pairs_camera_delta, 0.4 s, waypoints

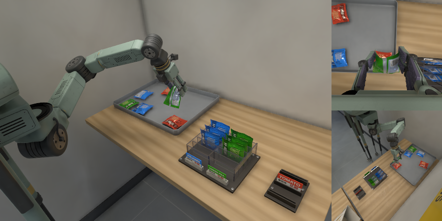R 51 -95 955, 41 56 72, 75 25 -62, 57. Base. Camera 1438, -12 -84 -53

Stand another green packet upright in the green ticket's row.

position x=+36 y=+43 z=-84 rotation rx=+7.2 ry=+3.7 rz=-5.7 grip=-1 | base forward=+0 left=+0 turn_left=+0.0
